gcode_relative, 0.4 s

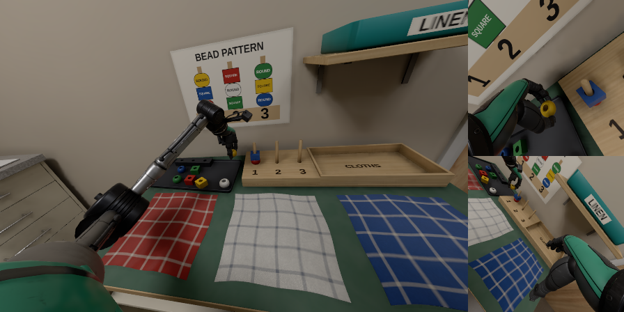R 515 -189 265, 9 0 -100, 74 67 7, 96, tips 15 -12 123, 21 106 124, 4 106 125, -13 107 122, -28 104 102. L 647 371 80, 0 0 -100, -94 -34 0, 30, tips 15 -23 124, 24 -68 125, 6 -68 125, -10 -42 56, -22 -42 51. Base. Head 32 17. Camera 200 49 381, 71 50 -50, 51 -85 -14

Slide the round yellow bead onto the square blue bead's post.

T2 G91 G1 X3.9 Y-19.3 Z58.5 A0.0 B0.0 C0.0 S15.2
